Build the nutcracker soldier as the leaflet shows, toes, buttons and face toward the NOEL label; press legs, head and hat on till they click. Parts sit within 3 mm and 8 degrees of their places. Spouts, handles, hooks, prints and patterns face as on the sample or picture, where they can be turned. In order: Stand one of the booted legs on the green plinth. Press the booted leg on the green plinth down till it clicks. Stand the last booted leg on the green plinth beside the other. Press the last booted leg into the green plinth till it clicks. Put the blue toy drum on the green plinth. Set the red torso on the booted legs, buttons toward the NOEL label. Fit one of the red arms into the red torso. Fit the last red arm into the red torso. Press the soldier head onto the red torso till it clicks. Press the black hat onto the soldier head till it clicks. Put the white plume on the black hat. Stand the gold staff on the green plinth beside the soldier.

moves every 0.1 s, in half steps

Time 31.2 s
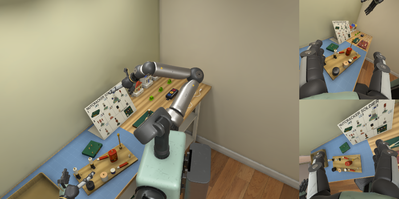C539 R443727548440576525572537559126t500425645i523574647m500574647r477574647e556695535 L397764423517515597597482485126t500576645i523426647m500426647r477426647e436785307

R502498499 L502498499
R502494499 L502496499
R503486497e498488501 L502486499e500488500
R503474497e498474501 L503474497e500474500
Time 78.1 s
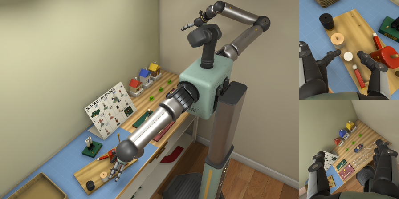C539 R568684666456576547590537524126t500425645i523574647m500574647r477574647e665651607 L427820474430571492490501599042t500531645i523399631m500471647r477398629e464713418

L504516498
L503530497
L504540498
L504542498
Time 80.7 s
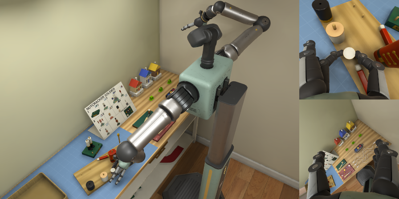C539 R568684666456576547590537524126t500425645i523574647m500574647r477574647e665651607 L427831474429570492489501599024t500522644i523412641m500480646r477412640e463722423

L498466501500502500500r500507504
L489450509500504500500i500502501r500507504
L480436519500506500500i500504502r500506503
L472426527500508500500
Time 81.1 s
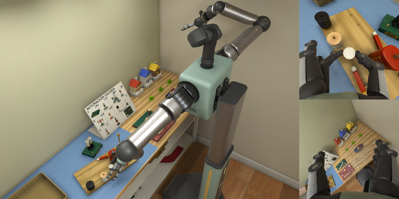C539 R568684666456576547590537524126t500425645i523574647m500574647r477574647e665651607 L425821476429570494492501600024t500522644i523416643m500480646r477420644e463715419

L464424532500510500500
L451436544500512500500
L442456552500514500500i500502501r500501500
L435486557500514500500
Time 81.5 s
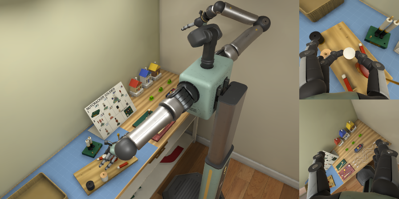C539 R568684666456576547590537524126t500425645i523574647m500574647r477574647e665651607 L416809485428570499500501600024t500522644i523419644m500480646r477422645e463709417

L434512560500514500500
L436530559500514500500
L436536559498514501500
L437538556498512501500e474534558
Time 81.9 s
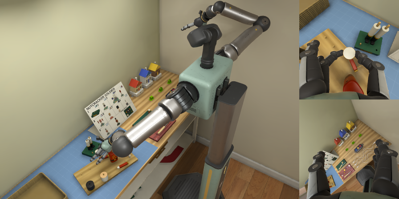C539 R568684666456576547590537524126t500425645i523574647m500574647r477574647e665651607 L401812498428570506510502599024t500522644i523420645m500480646r477423645e458716427

L440536553501512502500e475530560
L450530547501510502500
L461524538500508500500
L471518525500506500500
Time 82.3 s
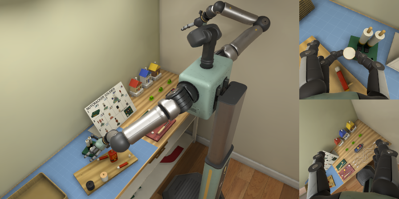C539 R568684666456576547590537524126t500425645i523574647m500574647r477574647e665651607 L388821510429569512519502598024t500522644i523420645m500480646r477423645e454721438

L482510514500504500500
L494504507
hold
L501498497
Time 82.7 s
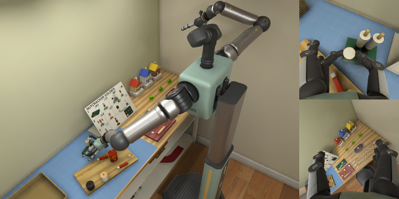C539 R568684666456576547590537524126t500425645i523574647m500574647r477574647e665652607 L385822513429569513521502598024t500522644i523420645m500480646r477423645e453723441

hold
L501500497
L505510496
L509518496502502499500
L507516497
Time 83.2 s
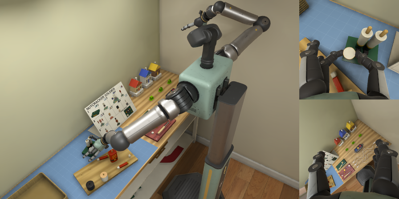C539 R568684666456576547590537524126t500425645i523574647m500574647r477574647e665651607 L386825512429569514521502598024t500522644i523420645m500480646r477423645e453724441

L504512498
L501510497
L501508497
L502508499
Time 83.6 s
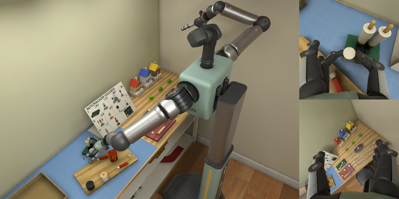C539 R568684666456576547590537524126t500425645i523574647m500574647r477574647e665651607 L386827512429569515521501598024t500522644i523420645m500481646r477423645e454725442

L503508497
L503508497
hold
hold
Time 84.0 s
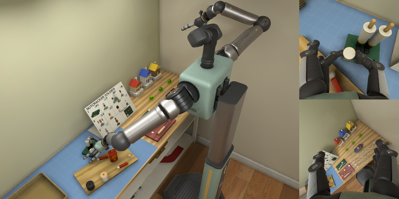C539 R568684666456576547590537524126t500425645i523574647m500574647r477574647e665651607 L386827512429569515521501598024t500522644i523420645m500480646r477423645e454725443

L503498497
L503490497
L501490497
hold
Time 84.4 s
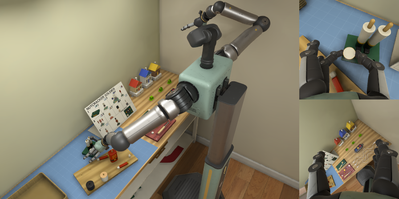C539 R567684666456576547590537524126t500425645i523574647m500574647r477574647e665651607 L386827512430570514521502598024t500522644i523420645m500481646r477423645e454725442

L502494499
hold
hold
hold
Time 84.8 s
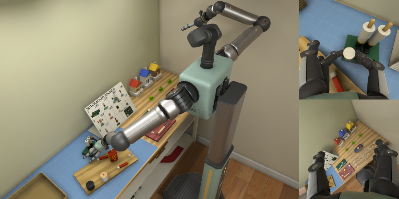C539 R568684666456576547590537524126t500425645i523574647m500574647r477574647e665652607 L386826512429569514521501598024t500522644i523420645m500481646r477423645e454724442

L502496499499500498500
L502494499498498496500
L502498499
L502504499499500498500
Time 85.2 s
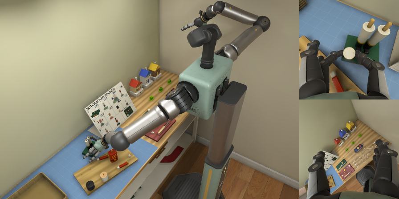C539 R568684666456576547590537524126t500425645i523574647m500574647r477574647e665651607 L386826512430571513521502598024t500522644i523420645m500480646r477423645e453724442

L504506498
L502506499
hold
hold
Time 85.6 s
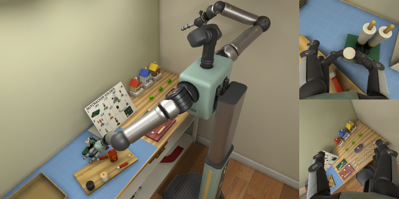C539 R568684666456576547590537524126t500425645i523574647m500574647r477574647e665651607 L386827512431571513521502598024t500522644i523420645m500480646r477423645e453725442

L504506498
L504508498
L504508498
hold
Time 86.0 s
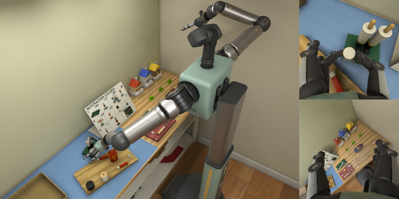C539 R568684666456576547590537524126t500425645i523574647m500574647r477574647e665651607 L386827512431571513521502598024t500522644i523420645m500480646r477423645e453725443

hold
L501502497t500480492i500501500m500532485
L501496497t500486495m500523491
L502494499t500495499m500508498
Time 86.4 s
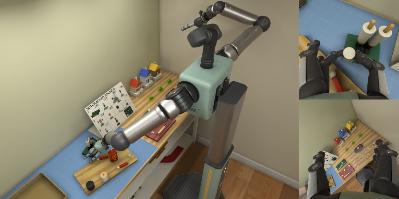C539 R568684666456576547590537524126t500425645i523574647m500574647r477574647e665651607 L386827512431571513521502598024t500522644i523421645m500480647r477423645e453725442

Lt500500499i500499500m500501500
Lt500501500m500500499
hold
Lt500501500m500500499
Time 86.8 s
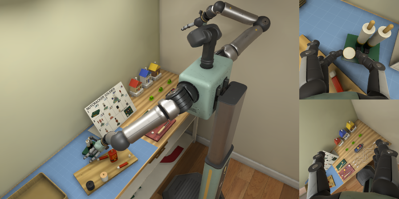C539 R568684666456576547590537524126t500425645i523574647m500574647r477574647e665652607 L387827512431571513521502598028t500524645i523420645m500478646r477423645e453725442

Lt500502500m500498500
L501498497t500506500i500493496m500495500r500492496
Li500487492m500494500r500486492
Lt500503500i500483489m500496500r500486492
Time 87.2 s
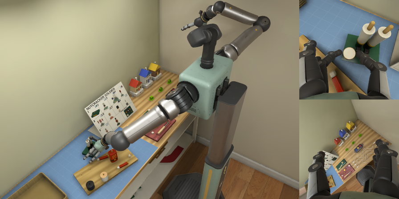C539 R568684666456576547590537524126t500425645i523574647m500574647r477574647e665651607 L386827512431571513521502598038t500529645i523412640m500473646r477413640e453725442

L502498499i500487491m500499500r500487492
L502488499i500490492r500491494
L502476499i500493495r500492494
L502474499r500493495
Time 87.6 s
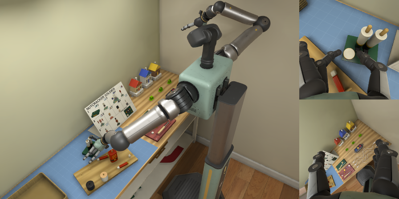C539 R568684666456576547590537524126t500425645i523574647m500574647r477574647e665651607 L387824512431571513521502598039t500529645i523399631m500472646r477402632e453723441

L501478502r500495496
L500486500i500499499
Li500499499
hold
Lt500499500m500501500
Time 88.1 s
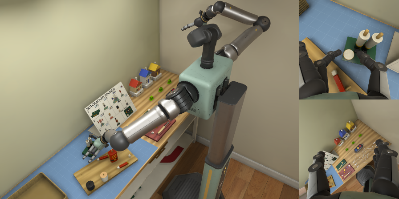C539 R568684666456576547590537524126t500425645i523574647m500574647r477574647e665651607 L386822512431571513521502598039t500529645i523398629m500473646r477398629e453722440

Lt500495500m500505500
Lt500492500m500508500
Lt500489500m500511500
Lt500489500m500512500
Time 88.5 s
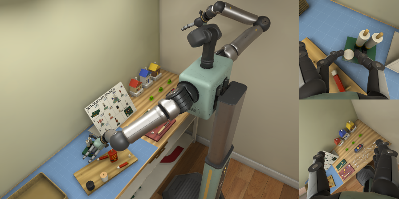C539 R568684666456576547590537524126t500425645i523574647m500574647r477574647e665651607 L387822512431571513521502598022t500521645i523398629m500481647r477398629e453722440

Lt500494500m500505500
Lt500496499i500502502m500506498r500501501
Lt500499500i500499500m500501500r500499500
Lt500497500m500503500
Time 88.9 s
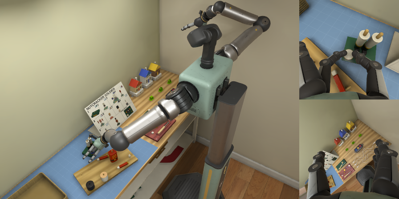C539 R568684666456576547590537524126t500425645i523574647m500574647r477574647e665651607 L387822512431571513521502598011t500516644i523397629m500487646r477397629e453722440

Lt500496501m500502501
Lt500501500m500500501
Lt500497499i500501500m500506498r500501500
L502500499t500499500i500499499m500501500r500499499
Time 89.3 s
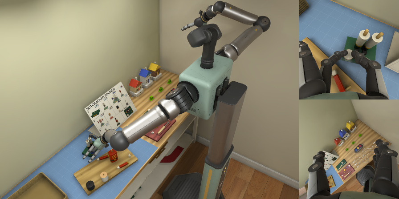C539 R568684666456576547590537524126t500425645i523574647m500574647r477574647e665651607 L387822512431571513521502598006t500514644i523400632m500490646r477400631e453722440

L502508499t500498500m500503499r500499499
L501516497t500496499i500499499m500506498r500499499
L501520497t500492497i500503502m500511495r500503502
L501522497t500501500i500497498m500499501r500497497
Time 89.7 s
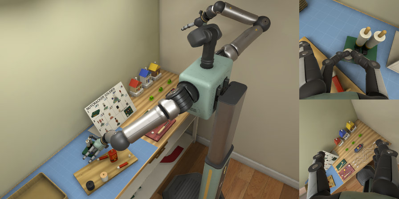C539 R568684666456576547590537524126t500425645i523574647m500574647r477574647e665651607 L386824513431571514521501598000t500512644i523403634m500496643r477404635e453723441

L504528494t500500501m500494503r500496496
L505530491i500496496m500490505r500492493
L506530489i500496496m500487506
L508528488t500499500i500496496m500485507r500496496
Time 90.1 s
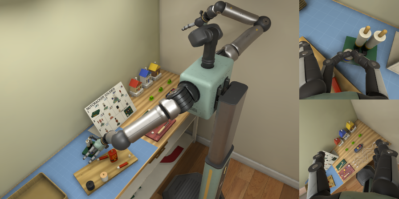C539 R569684667456576547590537524126t500425645i523574647m500574647r477574647e665651607 L386825513430570514520501598000t500513645i523402633m500498642r477399631e453725443

Li500498498m500484507r500497497
Li500498498m500482508
L508526488m500480508
L508518488m500478509
L506508489t500501500i500497498m500475509
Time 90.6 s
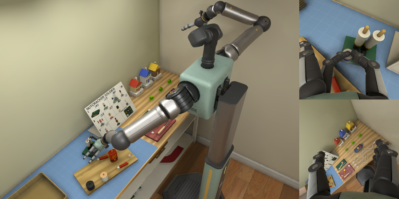C539 R568684667456576547590537524126t500425645i523574647m500574647r477574647e665651607 L386825514430570514521501598000t500513645i523403634m500496644r477400631e453725443

L506502489t500504500m500470508
L504496490t500505500i500496497m500469506
L501486493i500496496m500477502
L499474498m500499499
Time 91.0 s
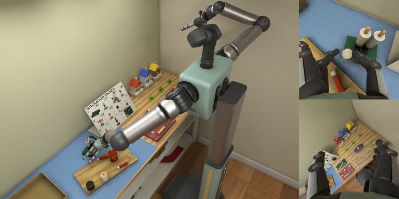C539 R567684666456576547590537524126t500425645i523574647m500574647r477574647e665652607 L386823512431571513521502598034t500517645i523400632m500465651r477399631e453723441

L502472499i500497497m500514497
L504478498i500498498m500517497
L504488498m500512497
Lm500506498
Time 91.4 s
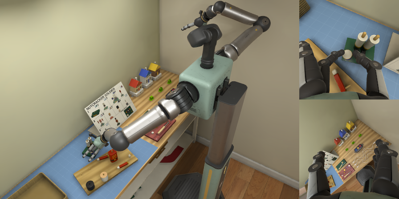C539 R568684666456576547590537524126t500425645i523574647m500574647r477574647e665651607 L387819512431571513521502598019t500518645i523401633m500481648r477399631e453721439

L499498498m500503499
Li500497498
hold
Li500496496
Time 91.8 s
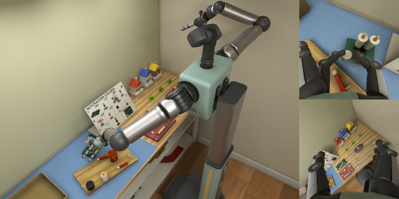C539 R568684666456576547590537524126t500425645i523574647m500574647r477574647e665651607 L386819512431571513521502598017t500518645i523400632m500483647r477399631e453721439

L501500497501504497500t500503500m500497500
L500502496504510490500t500507500m500494500
L499504492508516482500t500510500m500491500
L496504491510518476500m500492500
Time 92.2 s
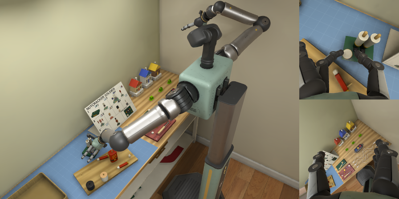C539 R568684666456576547590537524126t500425645i523574647m500574647r477574647e665651607 L386821512439577522529496596030t500525645i523398629m500477647r477399631e453719437

L497504493510518476500
L500502494507516480500
L500502496505510487500
L501500497502504495500t500503500m500498500
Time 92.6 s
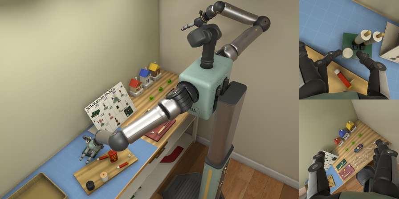C539 R568684666456576547590537524126t500425645i523574647m500574647r477574647e665651607 L386822511452582531537487592037t500528645i523398629m500473647r477399631e453717435

L502498499m500498500
hold
L502498499500500500500
hold
L502506499
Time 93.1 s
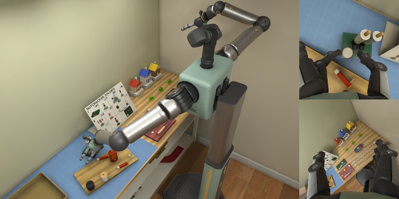C539 R568684666456576547590537524126t500425645i523574647m500574647r477574647e665651607 L386821511452582531537487592041t500530645i523398629m500471647r477399631e453716436

L501518497
L501526497
L502526499
L502518499
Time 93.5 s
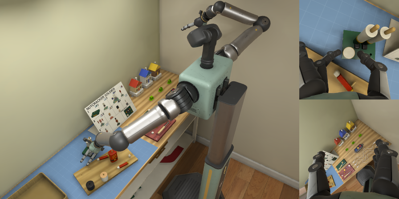C539 R568684666456576547590537524126t500425645i523574647m500574647r477574647e665651607 L386827511452582531537487592041t500531645i523398629m500471647r477399631e453719438

hold
hold
Lt500497500m500502500r500498498
Lt500494500m500505500
Lm500505500
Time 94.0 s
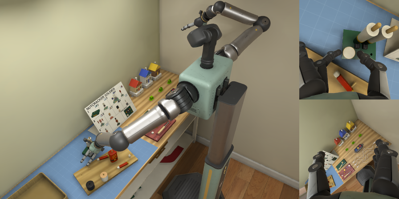C539 R568684666456576547590537524126t500425645i523574647m500574647r477574647e665652607 L386827511452582531537487592037t500528645i523398629m500473647r477400631e453720438

Lt500494500m500505500
Lt500494500m500505500
Lt500494500m500505500
Lt500498499m500502499
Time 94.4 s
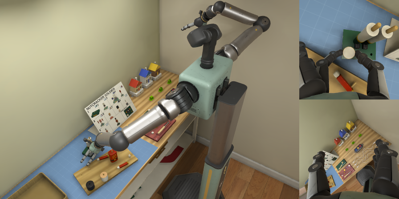C539 R568684666456576547590537524126t500425645i523574647m500574647r477574647e665651607 L386827511452582531537487592027t500523646i523398629m500477647r477400631e453720438

Lt500487495i500503502m500519493r500499499
Lt500476489i500505504m500536482r500502502
Lt500468483i500506505m500545472r500505504
Lt500469484i500506505m500544473r500507505
Li500506505m500545473r500507505
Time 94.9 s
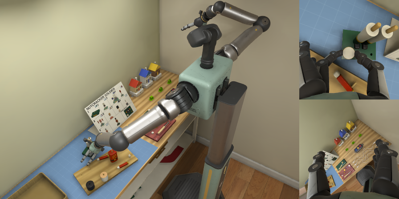C539 R568684666456576547590537524126t500425645i523574647m500574647r477574647e665651607 L386828511452582531537488592023t500521644i523405635m500479646r477406637e453720438

Li500507505r500507505
Li500507504r500507504
Li500507504r500506504
Li500507504r500504503
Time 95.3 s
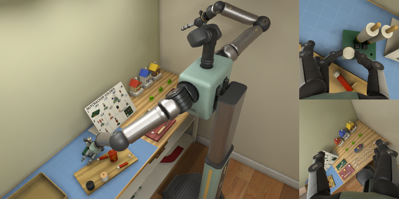C539 R568684666456576547590537524126t500425645i523574647m500574647r477574647e665652607 L386828511452582531537488592023t500521644i523413640m500479646r477414641e453720438

Li500506503r500504502
L501496502i500506503r500501500
Li500505503r500499499
Li500504502r500502501
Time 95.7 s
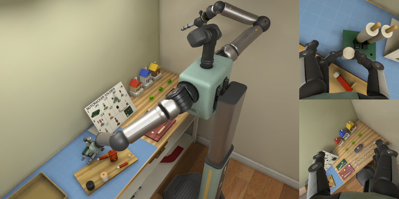C539 R568684666456576547590537524126t500425645i523574647m500574647r477574647e665651607 L386827511452582531537488592023t500521644i523419644m500479646r477415642e453720438

hold
hold
L505498502493500509500
L506498504485500517500
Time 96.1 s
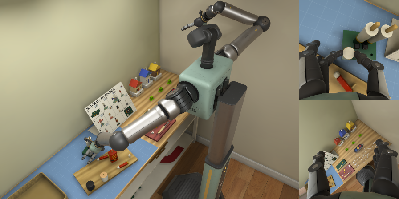C539 R568684666456576547590537524126t500425645i523574647m500574647r477574647e665651607 L386827511450582529538490592023t500521644i523422644m500479646r477418644e453720438

L509498505484500518500
L506496504486500514500
L505500502493500509500
L502506499
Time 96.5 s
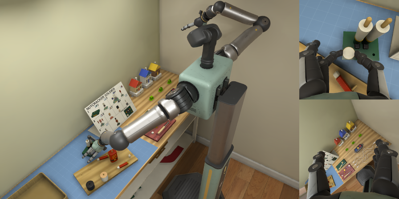C539 R568684666456576547590537524126t500425645i523574647m500574647r477574647e665651607 L387828512441578521538503592023t500520644i523422644m500479646r477418644e453721440

L501508497
L503510497
L503514497
L503516497
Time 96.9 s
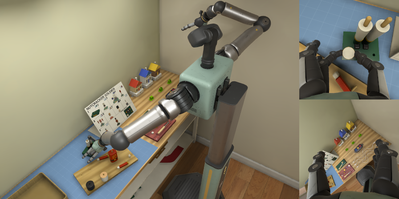C539 R568684666456576547590537524126t500425645i523574647m500574647r477574647e665651607 L387828512441578522538503593023t500520644i523422644m500479646r477418644e453722441

hold
hold
L502516495500500500500
L504518494501500502500
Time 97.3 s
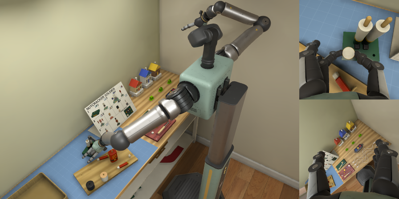C539 R568684666456576547590537524126t500425645i523574647m500574647r477574647e665651607 L386828512440577522537503593023t500520644i523422644m500479646r477418644e453722441

L506518493499500503500
L505520496494500502500
L503520497490500498500
L503520497492502492500
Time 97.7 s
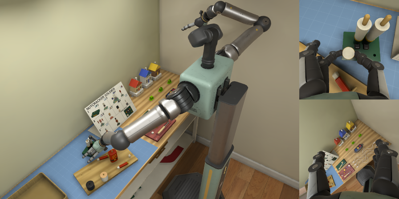C539 R569684666456576547590537524126t500425645i523574647m500574647r477574647e665651607 L387828513439577519537507593023t500520644i523422644m500479646r477418644e453723442

L500520496495502489500
L500520494499500487500
L501520491504500490500
L502520490508500494500
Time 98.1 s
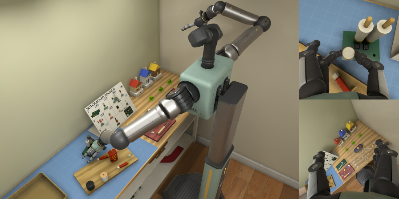C539 R568684666456576547590537524126t500425645i523574647m500574647r477574647e665651607 L386828513443579521537503593023t500520644i523422644m500479646r477418644e452722442

L504520490508502499500
L506520489505502502500
L507520491500500504500
L508520492495500504500
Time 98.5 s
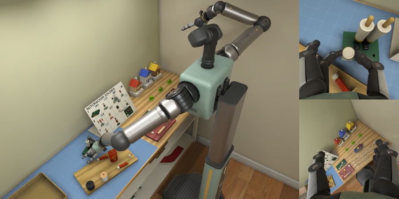C539 R568684666456576547590537524126t500425645i523574647m500574647r477574647e665651607 L386828512440577523537501593023t500520644i523422644m500479646r477418644e453723440

L507518495
L504518494495500498500
hold
hold
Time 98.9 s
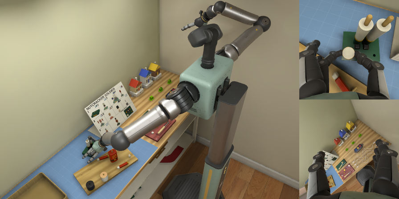C539 R568684666456576547590537524126t500425645i523574647m500574647r477574647e665651607 L386829512440577521537503593023t500520644i523422644m500479646r477418644e453723441

L504520494
L504522494
L506524493
L506526493
L506526493
